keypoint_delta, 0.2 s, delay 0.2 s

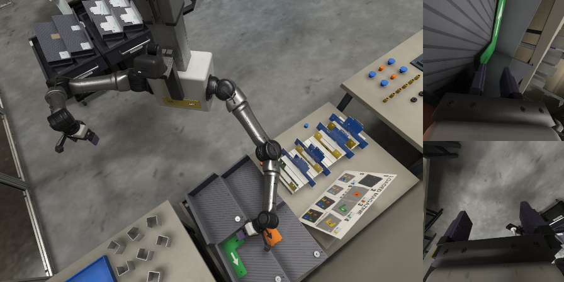R -665 934 497, 0 100 0, -98 0 20, 94. L 48 1260 98, -68 65 -34, -64 -75 -16, 30. Base. Camera 1385, -7 89 44, 100 8 0

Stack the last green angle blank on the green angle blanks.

R501500500 L539409527515521505498497503 B500500500
